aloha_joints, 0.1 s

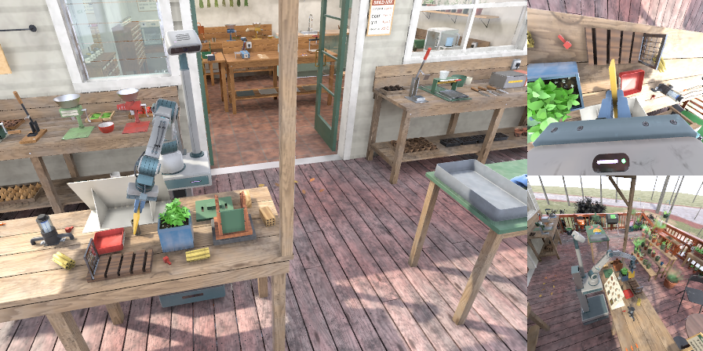R joints -16 40 -27 76 -6 72 -11, 632 -87 251, -12 -39 -91, 15 -92 37, 7. Torso joints 592. Base. Camera 1790 224 1034, -85 16 -51, 20 98 -3
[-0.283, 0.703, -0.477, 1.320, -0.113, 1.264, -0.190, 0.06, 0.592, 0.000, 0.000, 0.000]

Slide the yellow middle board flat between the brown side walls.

[-0.484, 0.637, -0.539, 1.415, -0.271, 1.270, -0.057, 0.00, 0.592, 0.000, 0.000, 0.000]
